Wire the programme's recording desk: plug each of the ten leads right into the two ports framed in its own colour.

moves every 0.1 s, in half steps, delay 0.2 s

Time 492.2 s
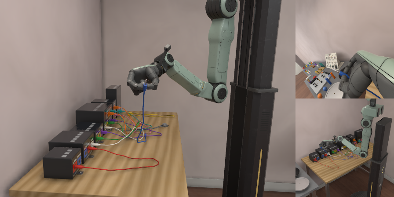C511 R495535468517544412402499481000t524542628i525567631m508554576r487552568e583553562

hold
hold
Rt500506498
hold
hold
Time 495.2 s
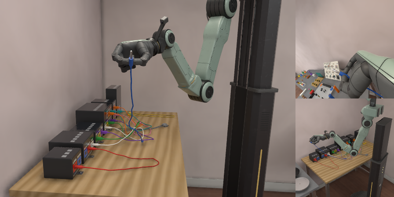C511 R485511443504544410400498494000t523542629i525567631m508554576r487552568e560548541

hold
hold
hold
hold
hold
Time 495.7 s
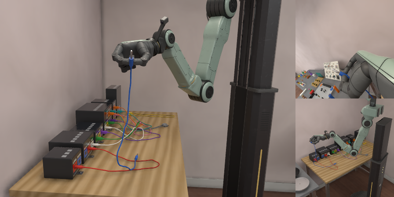C511 R485511443504544410400498494000t523541629i525566631m508554576r487552568e560548542

hold
hold
hold
hold
hold
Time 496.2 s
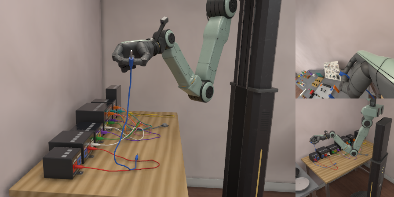C511 R485511443504544410400498494000t523541629i525566631m508554576r487552568e561548542

hold
hold
hold
hold
hold
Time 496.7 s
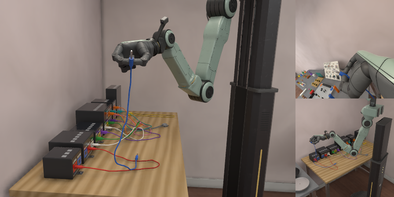C511 R485511443504544410400498494000t523541629i525566631m508554576r487552568e561548542

hold
hold
R500512508501502499500
R500526520503504500500
R500538528506512497500
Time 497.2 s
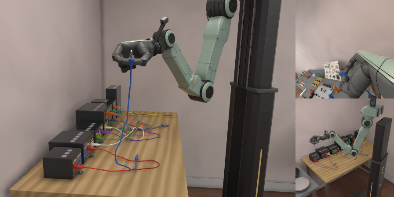C511 R485512443504544410400498495000t523541629i525566631m508554576r487552568e561548542

R500548534510520493500
R499558535513528490500
R497562534517534489500t500506497i501493497
R496562535517538486500t501508496i502492496
R493562535516538484500t501509496i502491495
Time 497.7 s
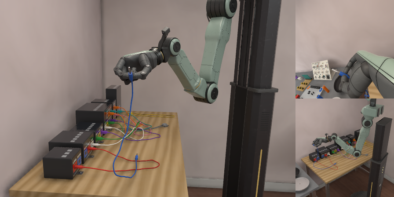C511 R484525452491552415401504513000t523542629i525566631m508554576r487552568e568550547

R492562534516536484500t501510495i502490494
R490566535514536483500t502512494i502489493
R489570537513536482500t501513494i502487493
R489570537511536480500
R486572537510536479500
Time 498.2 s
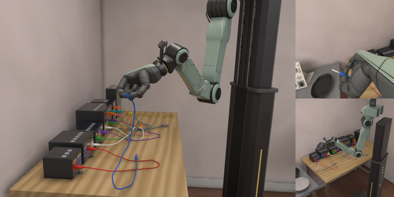C511 R481544463472565430413514547000t523542628i526566631m508554576r487552568e571551548

R483574537507536479500t502513493
R482574538507536479500
R482574541507534479500
R480574540504532479500
R479574538500532480500
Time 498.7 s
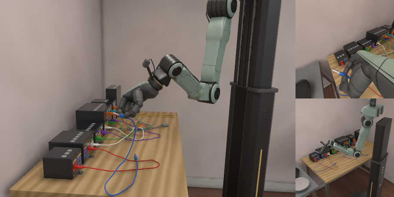C511 R476565474465576446438525574000t523542628i525566631m508554576r487552568e569550545

R476574538499532479500
R473574538499530479500
R468574535499528482500
R465574535497528483500
R460570534496526484500
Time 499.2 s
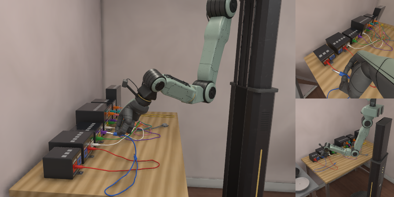C511 R468589486466583456472535589000t523542628i525566631m508554576r487552568e562548542

R459568533494524486500
R455568531493522487500
R452566528493520487500
R452560526494518492500
R455552520496514493500
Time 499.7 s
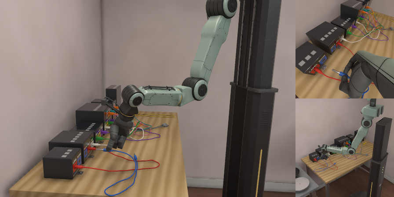C511 R457607494468585459496542590000t523542628i525566631m508554576r487552568e553545540

R460542514497508494500
R465530507499504499500
R475518503
R483510503
R492506503t502511494i502489493
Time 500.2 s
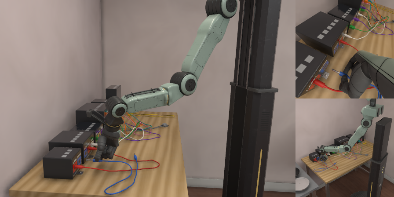C511 R446619498469585459506545589000t523542628i525566631m508554576r487552568e539539536

Rt501507497i501493496
Rt501506498i501495497
hold
hold
hold
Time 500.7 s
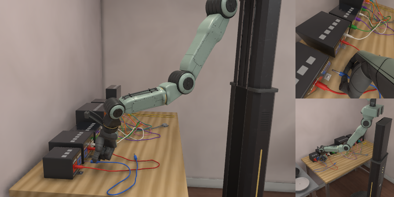C511 R444620499468585459506545589000t523542629i525566631m508554576r487552568e537537536

hold
hold
R496498496500506497500
R493498493500510494500
R486498494500508497500t501506497i501493496
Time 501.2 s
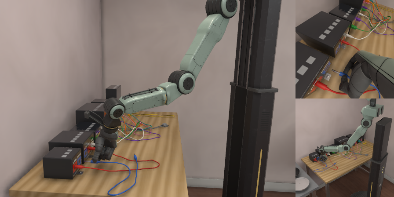C511 R444620499468586459507545589000t523542629i525566631m508554576r487552568e537537536

R483498500i501494496
R487498501
R492498500i501494497
R496500501
hold
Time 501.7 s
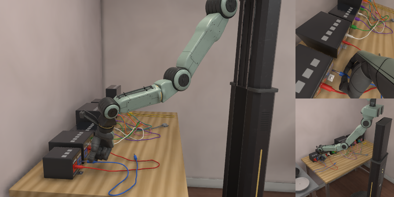C511 R441620498468586460512545588000t523542629i525566631m508554576r487552568e531533533

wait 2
R500500500
R500500500500498500500
R497500500
R496500501
R494500500
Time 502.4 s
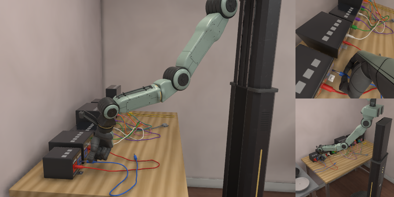C511 R440620498468586460511545589000t523542629i525566631m508554576r487552568e531533533

R494500500
R492498500
R490500501
hold
hold
